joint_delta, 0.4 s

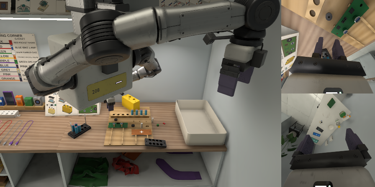R joints 122 0 -104 54 -57 98 -128, 579 31 723, 0 0 -100, 0 100 0, 94. L joints -35 54 -104 103 -51 -68 14, -308 302 135, 0 0 -100, 92 -40 0, 29. Torso joints 585. Base. Camera 735 -486 944, -60 64 -47, 72 69 2

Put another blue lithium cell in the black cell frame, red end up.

R500500500501500500500500 L551604485487463594470500 B500500500
